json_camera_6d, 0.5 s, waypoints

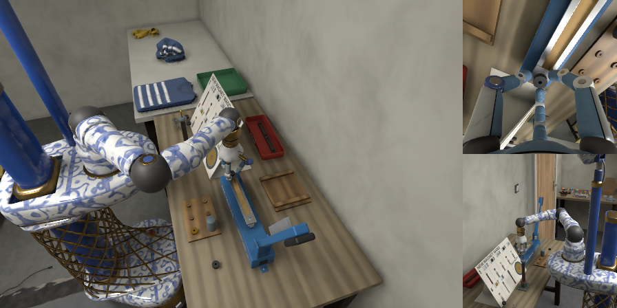R 1 69 1047, 3 73 69, -96 20 -18, 32, tips 0 -24 146, 21 12 146, -20 12 146. Base. Camera 1642, -2 -72 -69
{"arm": {"position": [0.001, 0.069, 1.047], "rotation": [0.267, 0.658, -0.704, -0.963, 0.203, -0.176], "gripper": 0.032, "thumb": [0.000, -0.024, 0.146], "index": [0.021, 0.012, 0.146], "middle": [-0.020, 0.012, 0.146]}, "base": [0.000, 0.000, 0.000]}

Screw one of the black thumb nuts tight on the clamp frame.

{"arm": {"position": [0.001, 0.070, 1.048], "rotation": [0.729, 0.452, -0.514, -0.684, 0.520, -0.511], "gripper": 0.032, "thumb": [0.000, -0.024, 0.146], "index": [0.021, 0.012, 0.146], "middle": [-0.020, 0.011, 0.146]}, "base": [0.000, 0.000, 0.000]}
